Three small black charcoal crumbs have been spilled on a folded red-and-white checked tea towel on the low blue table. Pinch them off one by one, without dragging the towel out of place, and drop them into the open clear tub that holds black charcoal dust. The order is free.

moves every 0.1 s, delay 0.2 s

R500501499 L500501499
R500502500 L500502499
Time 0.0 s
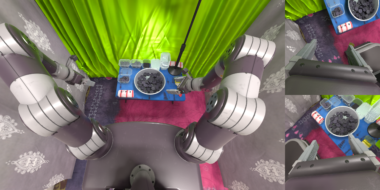C562 R541672355444573539557499582094e566565314 L411660357526590535584497446094e421552304

R500506500e499503499 L500506499e501504499
R500511499e499509498 L500511500e501509499
R500516499e499513498 L500516500e501514499
R500520500e500517500 L501520499e501518499
R500525500e501522501 L501525499e500521500
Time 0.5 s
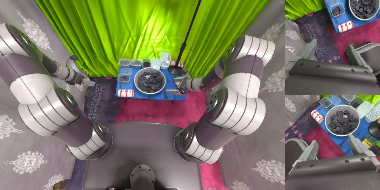C563 R549674355445573539557499582094e574566314 L419662357526590535584497446094e428553304

R500527499e501524501 L500527500e499523501
R500526499e500523500 L500526500e500522500
R500523500e499520498 L500523499e501521499
R501522500e499520499 L500522499e501520498
R500523499e500520499 L500522499e501520499
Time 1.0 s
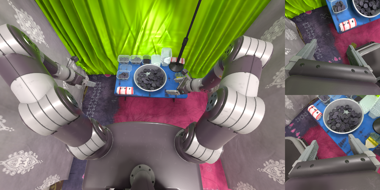C563 R547675353445573540558499581094e572567313 L417663356526590534583497445094e426554305

R500522499e499519498 L500521500e501520499
R500521500e499518498 L500521500e501520498
R500523500e500521500 L500524499e501521499
R500523499e500520499 L500523499e501520499
R500521500e499519498 L500521500e501519499
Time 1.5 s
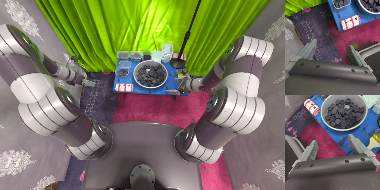C563 R547677352445573540558499581094e572569312 L417665356527590534583497445094e425556304

R500521500e499519498 L500521500e501519499
R500523499e500520500 L500523499e501521499
R500522499e500519499 L500522499e501520498
R500521500e499519498 L500521500e501519499
R500522500e499519499 L500522500e501520499
